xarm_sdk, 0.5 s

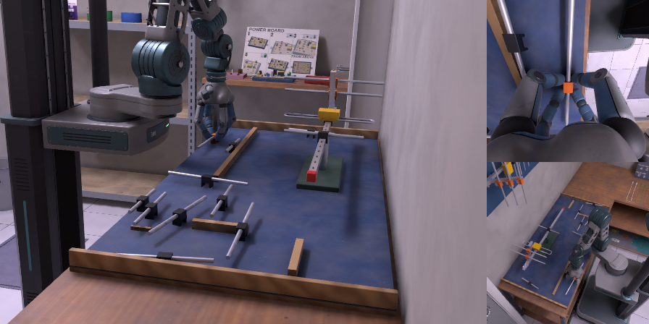R 302 163 41, -1 0 -100, -66 75 1, 24, tips 0 -21 158, 22 0 158, 0 22 158, -22 0 157. Base. Camera 696 -1388 445, -18 94 -29, 98 20 3
arm.set_servo_cartesian([302.4, 163.4, 41.1, 179.6, -0.1, -138.4])
arm.set_gripper_position(127)
arm.move_thumb(0.0, -20.8, 157.7)
arm.move_index(22.2, 0.0, 157.6)
arm.move_middle(0.0, 22.1, 157.8)
arm.move_ring(-21.9, 0.0, 156.7)
base.move(0.0, 0.0, 0.0)

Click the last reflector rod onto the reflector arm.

arm.set_servo_cartesian([341.6, 165.6, 105.4, 179.7, 0.4, -149.7])
arm.set_gripper_position(49)
arm.move_thumb(0.0, -13.5, 154.4)
arm.move_index(12.6, 0.0, 153.8)
arm.move_middle(-0.5, 10.4, 152.7)
arm.move_ring(-14.4, 0.0, 153.5)
